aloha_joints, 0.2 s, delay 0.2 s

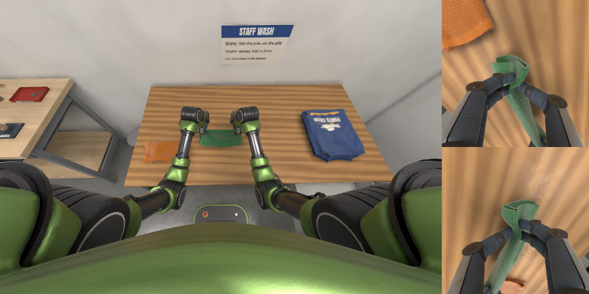R joints -13 12 99 8 -71 168, 585 -92 921, 1 0 -100, -91 -42 -1, 6, tips 0 -11 143, 12 12 144, -12 12 145. L joints -12 12 99 9 -71 167, 585 99 922, 1 0 -100, 90 -43 1, 0, tips 0 8 142, 12 -8 144, -12 -9 144. Torso joints 678. Base. Head 0 63. Camera 97 0 1663, 45 0 -89, 0 -100 0
[-0.208, 0.205, 1.727, 0.155, -1.243, 2.910, 0.00, 0.000, 0.008, 0.142, 0.012, -0.008, 0.144, -0.012, -0.009, 0.144, -0.223, 0.206, 1.724, 0.143, -1.237, 2.933, 0.04, 0.000, -0.011, 0.143, 0.012, 0.012, 0.144, -0.012, 0.012, 0.145, 0.678, 0.000, 0.000, 0.000, -0.002, 1.099]

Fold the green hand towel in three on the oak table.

[-0.219, 0.167, 1.882, 0.149, -1.338, 2.922, 0.00, 0.000, -0.009, 0.133, 0.012, 0.006, 0.138, -0.012, 0.006, 0.138, -0.234, 0.169, 1.878, 0.138, -1.335, 2.942, 0.00, 0.000, 0.008, 0.133, 0.012, -0.003, 0.139, -0.012, -0.003, 0.139, 0.678, 0.000, 0.000, 0.000, -0.002, 1.099]
